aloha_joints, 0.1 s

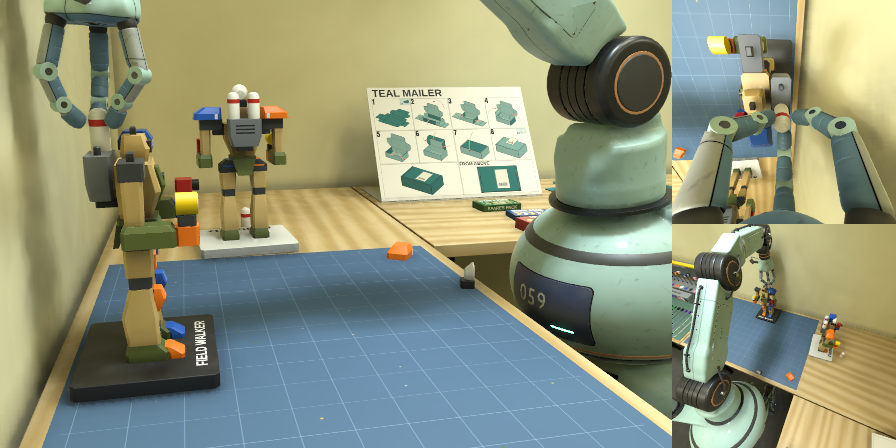R joints 7 37 51 2 79 36, 621 -77 1050, 5 1 -100, 72 -70 3, 20, tips 0 -19 146, 17 9 146, -13 8 146. Torso joints 236. Base. Camera 718 646 1099, -45 -86 -23, -89 46 0
[0.131, 0.648, 0.888, 0.036, 1.387, 0.635, 0.14, 0.000, -0.019, 0.146, 0.017, 0.009, 0.146, -0.013, 0.008, 0.146, 0.236, 0.000, 0.000, 0.000]

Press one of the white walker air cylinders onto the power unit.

[0.131, 0.648, 0.881, 0.035, 1.392, 0.635, 0.13, 0.000, -0.017, 0.145, 0.016, 0.009, 0.146, -0.013, 0.008, 0.146, 0.236, 0.000, 0.000, 0.000]
